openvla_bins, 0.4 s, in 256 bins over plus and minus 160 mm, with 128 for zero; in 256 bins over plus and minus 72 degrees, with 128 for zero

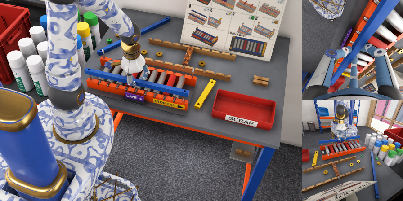R -64 -75 1364, 3 59 80, 31 -77 56, 25, tips 0 -9 146, 20 17 148, -20 18 148. Base. Camera 1077, -1 -66 -75

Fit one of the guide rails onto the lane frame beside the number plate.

126 132 128 128 128 128 40 128 128 128 128 128 128 128 128 128 128 128 128
